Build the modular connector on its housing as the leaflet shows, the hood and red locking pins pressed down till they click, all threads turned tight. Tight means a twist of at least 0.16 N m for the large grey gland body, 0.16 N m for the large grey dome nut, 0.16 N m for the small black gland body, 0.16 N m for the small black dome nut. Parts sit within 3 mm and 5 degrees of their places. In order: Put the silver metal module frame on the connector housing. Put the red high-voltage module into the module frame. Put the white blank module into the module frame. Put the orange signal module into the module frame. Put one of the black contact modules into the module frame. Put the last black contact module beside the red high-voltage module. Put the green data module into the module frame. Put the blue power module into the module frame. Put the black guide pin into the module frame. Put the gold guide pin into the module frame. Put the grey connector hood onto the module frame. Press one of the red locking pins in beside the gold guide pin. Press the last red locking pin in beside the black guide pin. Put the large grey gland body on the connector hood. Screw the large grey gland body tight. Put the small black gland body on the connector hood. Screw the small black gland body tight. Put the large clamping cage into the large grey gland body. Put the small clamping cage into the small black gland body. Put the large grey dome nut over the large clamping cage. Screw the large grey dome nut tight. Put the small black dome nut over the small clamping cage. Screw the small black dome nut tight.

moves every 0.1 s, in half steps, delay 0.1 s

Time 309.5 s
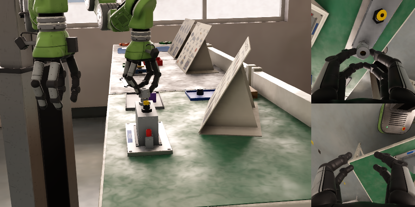C514 R445549469500600501527499596052t518466647i518534646m482534647r482467646e421505540 L487565562497600507413501450026t518520646i518479647m482495641r482506641e461512629

L498510503
L499508502
hold
hold
L502500504500528500500
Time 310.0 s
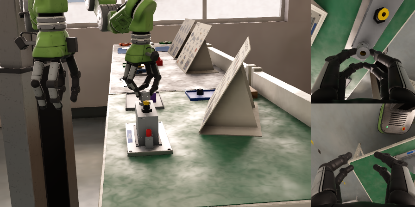C514 R445549469500600501527499596052t518466647i518534646m482534647r482467646e421505540 L487566562497600507413501450026t518520646i518479647m482495641r482506641e461513629

L505500506500558500500
Re500498500 L511500505500582500500e500524500
L512500503500600500500e501528498
Re500502500 L513500502500608500500e501526498
Re500498500 L513500499500610500500e502526497
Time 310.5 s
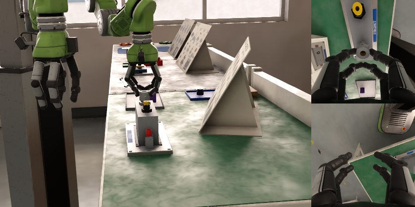C514 R445549469500600501527499596052t518466647i518534646m482534647r482467646e421506540 L490566562502600506403501526026t518520646i518479647m482495641r482506641e461518629

Re500496500 L513500495500610500500e502526497
Re499498502 L510500492500610500500e502526497
L507500490500610500500e501524496
Re501504498 L505500489500610500500e502524494
L502500489500610500500
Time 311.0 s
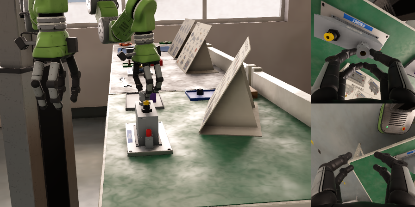C514 R445549469500600501527499596052t518466647i518534646m482534647r482467646e421506539 L493566559506600501473500596026t518520646i518479647m482495641r482506641e461525627

L499500487500610500500
L495500489500610500500
L492500490498610499500
L490500490498610499500
L487500494500608500500
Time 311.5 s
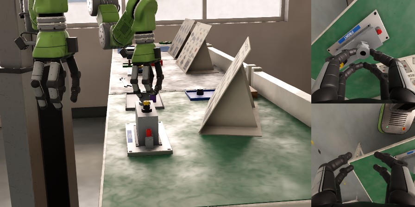C514 R445549469500600501527499596052t518466647i518534646m482534647r482467646e421506540 L492566555505600495569501573026t518520646i518479647m482495641r482506641e462529626

L486500495500610500500
Re500498500 L485500497500610500500e503516492
L484500501500610500500e502510494
L485500504500610500500e501498498
L486500507500610500500
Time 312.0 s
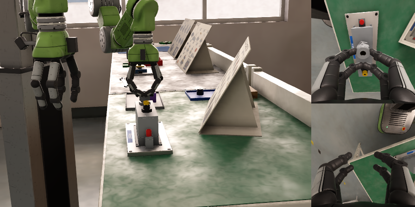C514 R445549469500600501527499596052t518466647i518534646m482534647r482467646e421505540 L489566554498600494598501478026t518520646i518479647m482495641r482506641e462531625

L486500510500610500500
L487500513500610500500
L490500515500608500500
L493500517500608500500
L495500518500606500500
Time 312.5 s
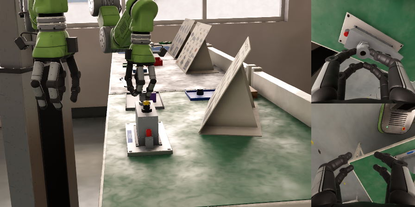C514 R445549469500600501527499596052t518466647i518534646m482534647r482467646e421505540 L485566557493600499531501405026t518520647i518479647m482495641r482506641e462531624

L497500515500592500500
L499500512500570500500
L500500507500538500500
L499500504500512500500
hold
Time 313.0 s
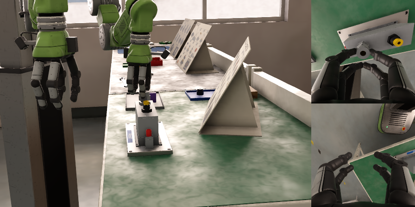C514 R445549469500600501527499596052t518466647i518534646m482534647r482467646e421505540 L485566559494600502479501402026t518520647i518479647m482495641r482506641e462529625

hold
L501500503500502500500t500486495i500521492m500506497r500494497
L501500503500504500500t500495498i500507498m500502499r500498499
Lt500501500i500499500m500499500r500501500
Re500502500 L499500504500498500500t500501500i500499500m500499500r500501500e499492504
L501500503500496500500t500502500i500499500m500498500r500502500
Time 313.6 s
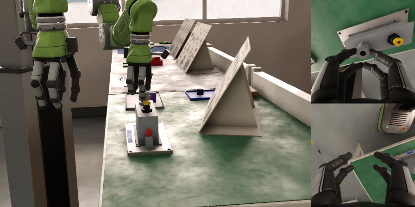C514 R445549469500600501527499596052t518466647i518534646m482534647r482467646e421505540 L485566559494600502477501403029t518522647i518477647m482493641r482508642e462528625

L499500502t500502500i500498500m500498500r500502500
Lt500505500i500495500m500491502r500508502
L498498503500496500500t500507500i500493500m500484504r500515504
L498498499500472500500t500504500i500496500m500484504r500516504
L499500494498444499500m500488503r500512503
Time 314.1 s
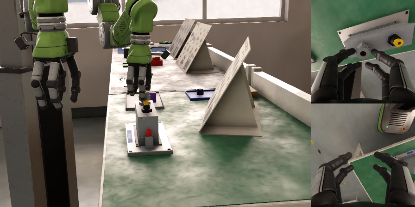C514 R445549469500600501527499596052t518466647i518534646m482534647r482467646e421505540 L485567559493600502483501402042t518529647i518471647m482482644r482519645e462527625

L500500490498418499500m500493502r500507501
L501500488500400500500m500496501
L505500489498392499500
L508500491498388499500m500498500r500501500
L509500494498388499500
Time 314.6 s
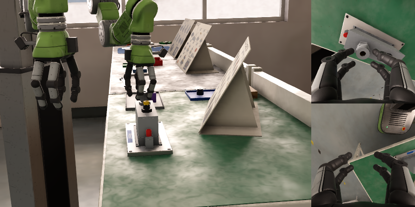C514 R445549469500600501527499596052t518466647i518534646m482534647r482467646e421505540 L486567555495600497563501423043t518529647i518471647m482472646r482528646e462525626

L511500495498390499500
L514502497500390500500
L516500499498390499500
L514500505498390499500
L512500508498390499500
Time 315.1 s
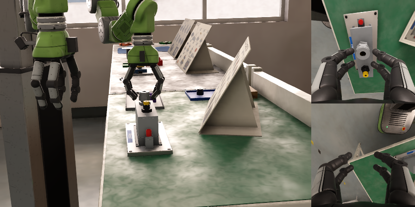C514 R445549469500600501527499596052t518466647i518534646m482534647r482467646e421505540 L490568554501600494599500516043t518529647i518471647m482471646r482529646e461522627

L512500511500390500500
L511500512500390500500
L509500516498390499500
L506500516498390499500
L502500518500390500500
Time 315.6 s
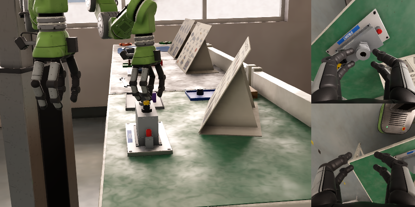C514 R445549469500600501527499596052t518466647i518534646m482534647r482467646e421505540 L493568556507600498536500593043t518529647i518471647m482471646r482529646e461518629

L499500519500390500500
L495500518500390500500
L493500517498390499500
L490500515498390499500
L488500514500388500500e500490500
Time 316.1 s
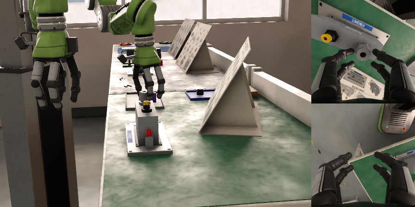C514 R445549469500600501527499596052t518466647i518534646m482534647r482467646e421505540 L493568561506600504438500578043t518529647i518471647m482471646r482529646e460511630

L485500511500388500500e501498498
L484502509500394500500e500502500
Re500502500 L487500505500408500500e500496500
L489500502500428500500e500498500
L493500503500460500500
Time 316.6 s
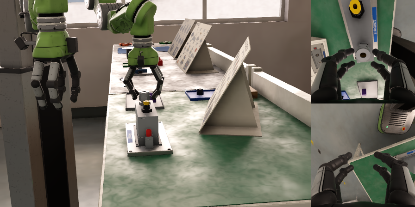C514 R445549469500600501527499596052t518466647i518534646m482534647r482467646e421506539 L489569562500600507400500495043t518529647i518471647m482471646r482529646e460511629

hold
hold
hold
Lt500494499i500507499m500505500r500495500
Lt500488499i500512499m500511500r500490500
Lt500488500i500512500m500512500r500489500
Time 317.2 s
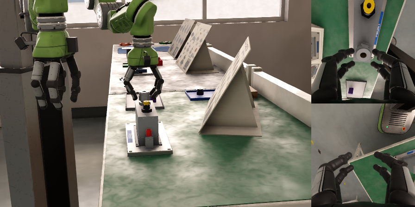C514 R445549469500600501527499596052t518466647i518534646m482534647r482467646e421506539 L489569562499600507401500484036t518526646i518474647m482473646r482526646e460511629

Lt501500500i500502500m500502500r500499500
Lt500494497i500511496m500507497r500493497
Lt500488494i500520491m500515493r500485493
Lt500484494i500524490m500519492r500481492
Lm500512494
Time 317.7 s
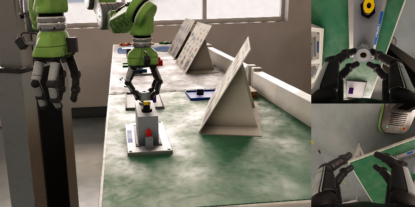C514 R445549469500600501527499596052t518466647i518534646m482534647r482467646e421506539 L489569562499600507401500484027t518522646i518479646m482490642r482510642e460511629

L501496503498514499500t500481494i500525490m500508497r500491497
L503498502498540499500
L509498501500570500500
L513498499500594500500
L512498496500604500500
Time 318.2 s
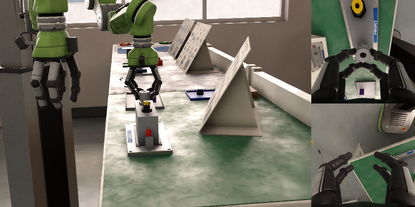C514 R445549469500600501527499596052t518466647i518534646m482534647r482467646e421506539 L490569562502600507403500522027t518521646i518478646m482494641r482505641e460513629

L512498493500608500500
Re500498500 L510498490500612500500e502528497
L508498488500612500500
L503498488500610500500
L499498487500608500500
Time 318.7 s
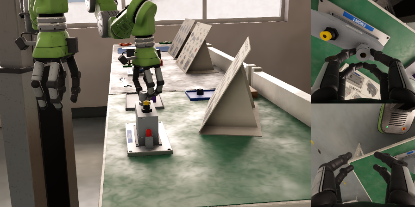C514 R445549469500600501527499596052t518466647i518534646m482534647r482467646e421506540 L494569559506600503469500595027t518521647i518478646m482494641r482505641e461520628

L496498488500610500500
L493498488499610502500
L491498489499610502500
L487498491500610500500
Re500498500 L485498494500610500500e501520496
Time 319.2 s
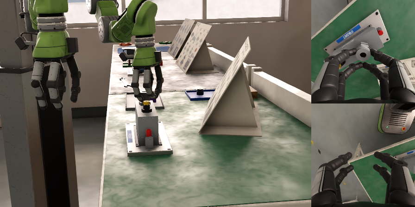C514 R445549469500600501527499596052t518466647i518534646m482534647r482467646e421505540 L493569555505600496565500576027t518521647i518478646m482494641r482505641e461524628

L483500496500612500500
L483500500499612502500
L483498503499610502500
L484498506500610500500
L483498510500610500500
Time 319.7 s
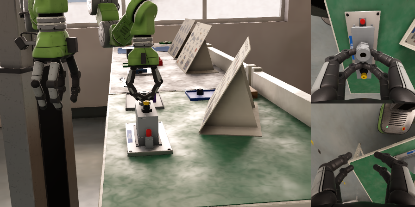C514 R445549469500600501527499596052t518466647i518534646m482534647r482467646e421505540 L489569554499600493598500482027t518521647i518478646m482494641r482505641e461528627

L485498511500610500500
L487500515500610500500
L490498518500610500500
L495498518501608498500e501496498
Re500500500 L496500517501598498500e500486500
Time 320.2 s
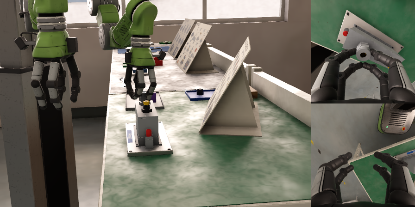C514 R445549469500600501527499596052t518466647i518534646m482534647r482467646e421505540 L485569556493600497535500406027t518521647i518479646m482494641r482505641e461529627

L499498516500582500500
L499498512500556500500
hold
L499498504500506500500
hold
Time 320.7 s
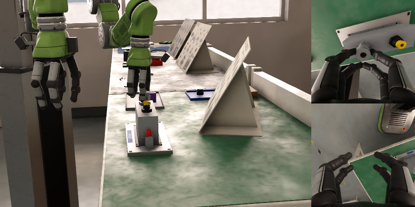C514 R445549469500600501527499596052t518466647i518534646m482534647r482467646e421505540 L485569559493600501482500402027t518521647i518479646m482494641r482505641e461528627

hold
L501498503501500498500t500491497i501513496m500504499r500496499
L501500503500502500500t500499500i500501500m500501500r500499500
Lt500501500i500499500m500499500r500501500
L501498503500498500500t500501500i500499500m500499500r500502500
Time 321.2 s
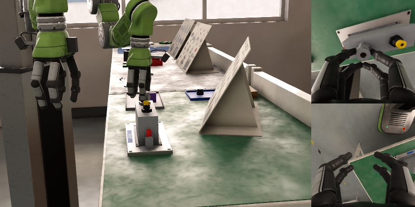C514 R445549469500600501527499596052t518466647i518534646m482534647r482467646e421505540 L485569559493600501481500402029t518523647i518477647m482493642r482506642e461528627

Lt500502500i500498500m500498500r500502500
Lt500502500i500498500m500497500r500503500
Lt500507499i500493499m500486502r500514502
L498498503500494500500t500505500i500495500m500484504r500517504
L497498498500472500500t500502500i500497500m500486504r500515504
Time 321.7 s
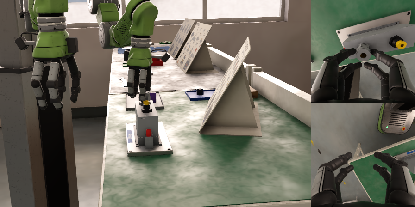C514 R445549469500600501527499596052t518466647i518534646m482534647r482467646e421505540 L485569559493600501482500402040t518529647i518472647m482484643r482515643e462528627

L497500493500444500500m500491502r500509502
L501500491500418500500m500495501r500505501
L502500489500400500500
L505498489500392500500
L507498490498390499500
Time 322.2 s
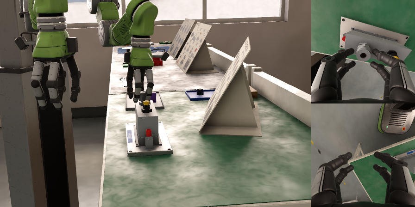C514 R445549469500600501527499596052t518466647i518534646m482534647r482467646e421505540 L486569556494600497549501413042t518529647i518471647m482472646r482528646e461525627

L510498492498390499500m500499500r500501500
L512498496500392500500
L513498499500390500500
L514498500500390500500
L514500505500392500500
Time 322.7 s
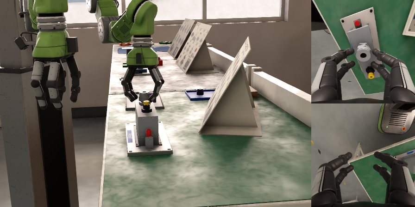C514 R445549469500600501527499596052t518466647i518534646m482534647r482467646e421505540 L489569554499600493600500498042t518529647i518471647m482471646r482529646e461522628

L514498507498390499500
L512498511498390499500e498496503
L511498512500390500500
L507500514500392500500
L505500518500390500500
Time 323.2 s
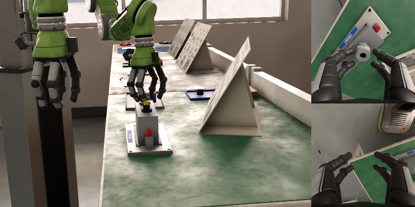C514 R445549469500600501527499596052t518466647i518534646m482534647r482467646e421505540 L493569556506600496553500585042t518529647i518471647m482471646r482529646e461519629

L502498518500390500500
L499498519500390500500
L496498517500390500500
L493500517500390500500
L490498515500390500500
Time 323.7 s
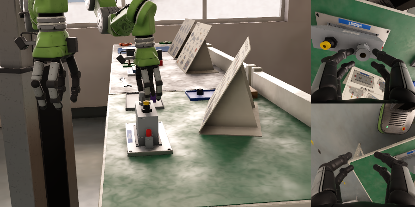C514 R445549469500600501527499596052t518466647i518534646m482534647r482467646e421505540 L493569560506600503455500589042t518529647i518471647m482471646r482529646e460513629

L488498514500390500500e499488502
L486498510500390500500e500498500
L484500509500394500500e500500500
L487500505500408500500e500500500
L488500504500430500500
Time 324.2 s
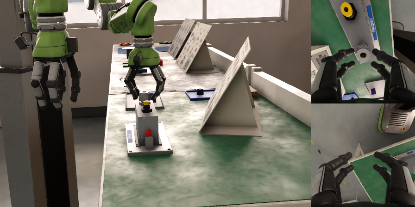C514 R445549469500600501527499596052t518466647i518534646m482534647r482467646e421505540 L490569562500600507400500509042t518529647i518471647m482471646r482529646e460511630

L493498503500460500500
hold
hold
hold
Lt500494500i500506500m500505500r500495500
Lt500488500i500511500m500511500r500489500
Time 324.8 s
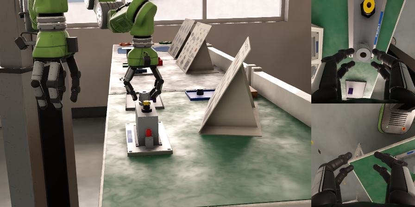C514 R445549469500600501527499596052t518466647i518534646m482534647r482467646e421505540 L489569563499600507401500484042t518529647i518471647m482471646r482529646e460510630

L499498502t500488500i500512500m500512500r500489500
Lt500499499i500502500m500505500r500496500
Li500500499m500504500r500495500
Lt500491498i500510497m500505499r500495499
Lt500484496i500519494m500514495r500486495
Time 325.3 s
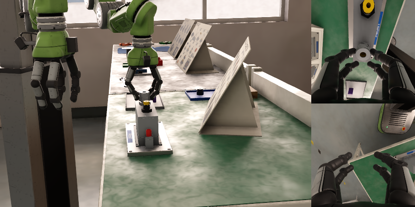C514 R445549469500600501527499596052t518466647i518534646m482534647r482467646e421505540 L489569563499600507401500484031t518523647i518476647m482483647r482518646e460510630

Lt500478492i500528489m500521490r500480490
L502500501500514500500t500478491i500529488m500518491r500482491
L506500502498540499500m500511494r500489495
L511498502498570499500r500490496
L513498499500594500500
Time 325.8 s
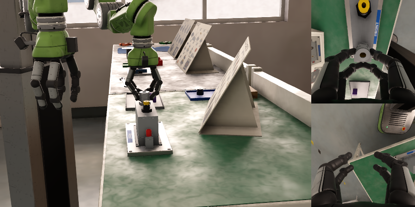C514 R445549469500600501527499596052t518466647i518534646m482534647r482467646e421505540 L489569563500600507400500505027t518521647i518477647m482495642r482506642e460512630

L513500495500606500500
L513498492500608500500
Re500498500 L511498491498610499500e501528498
Re500496500 L508498488498612499500e501530498
L503498488500610500500e501522496
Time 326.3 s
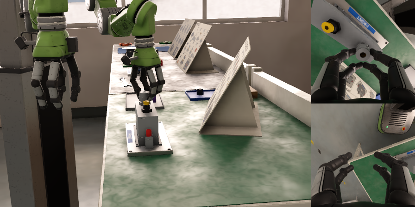C514 R445549469500600501527499596052t518466647i518534646m482534647r482467646e421505540 L493569560506600503450500586027t518521647i518477647m482495642r482506642e461518629

Re500500500 L500500486500610500500e501520496
Re500496500 L497500486500610500500e501522496
L495498487500610500500
L491498489500610500500
L487498491500610500500
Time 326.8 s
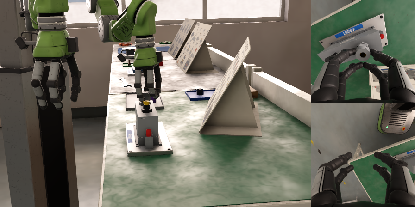C514 R445549469500600501527499596052t518466647i518534646m482534647r482467646e421505540 L493569556506600497549500587027t518521647i518477647m482495642r482506642e461523628

L486498493500610500500
L483500496499610502500
L481500499499610502500
L481498504500610500500
L481498506500610500500
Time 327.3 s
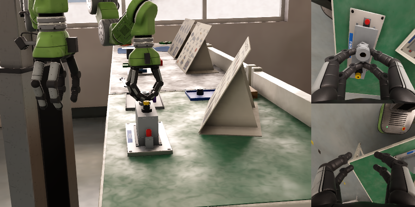C514 R445549469500600501527499596052t518466647i518534646m482534647r482467646e421505540 L490569554500600493600500503027t518521647i518478647m482495642r482506642e461526627

Re501500498 L483500510500610500500e502516497
L484498513500610500500
L487498515500610500500
L490500518502610501500
L494500520503610499500e502498497
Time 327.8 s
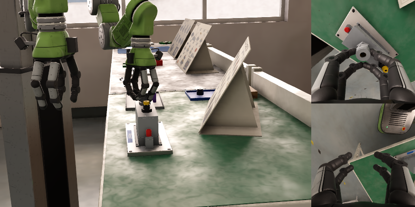C514 R445549469500600501527499596052t518466647i518534646m482534647r482467646e421505540 L486569555494600496553500415027t518521647i518478647m482495642r482506642e462529626

L496498519500600500500e499492502
Re501506498 L499498516500584500500e500496500
L501500513500554500500e501500498
L500498507500524500500
hold
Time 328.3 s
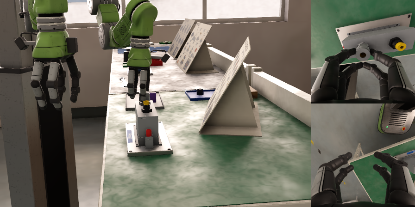C514 R445549469500600501527500596052t518466647i518534646m482534647r482467646e421505540 L485569559493600501483500401027t519521647i518478647m482495642r482506642e462528627

hold
L499500504501502498500t500484494i500522492m500508496r500492496
Lt500495498i500508498m500503499r500497499
L499498504500500500500t500501500i500499500m500499500r500501500
L499498504500496500500t500501500m500499500r500501500
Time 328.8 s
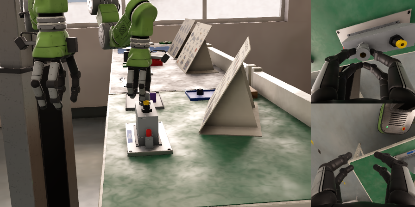C514 R445549469500600501527499596052t518466647i518534646m482534647r482467646e421505540 L485569559493600502481500402029t519522647i518477647m482494642r482506642e462528627

Lt500501500i500498500m500499500r500502500
Lt500501500i500498500m500498500r500502500
Lt500504499i500495500m500492501r500508501
L499500502500496500500t500507499i500493500m500483503r500516503
L499500497500472500500t500505499i500496499m500483503r500516503
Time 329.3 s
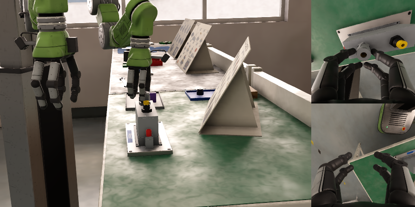C514 R445549469500600501527499596052t518466647i518534646m482534647r482467646e421505540 L485569559493600502483501402038t519527647i518473647m482488643r482512643e462528627

L499498494498444499500t500501500i500499500m500487503r500512503
L501498491498418499500i500501500r500507502
L502498489500400500500r500504501
L505498489500392500500m500498500
L507500490500390500500
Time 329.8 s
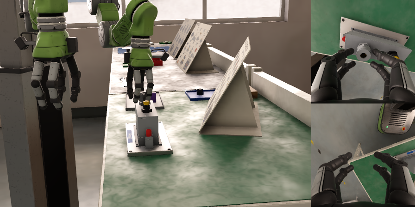C514 R445549469500600501527499596052t518466647i518534646m482534647r482467646e421505540 L486569556494600497549501413042t519529647i518471647m482472647r482528647e461526627

L510500492498390499500
L513498495498390499500
L513498499500390500500
L513498502500392500500
L514498505498392499500
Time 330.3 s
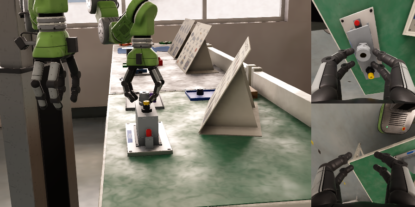C514 R445549469500600501527499596052t518466647i518534646m482534647r482467646e421505540 L489569554499600494600500498042t519529647i518471647m482471646r482529647e461523628

L514498507498390499500e498494503
L512498511500390500500e499496502
L511500512500390500500
L507500514500390500500
L506498516498390499500
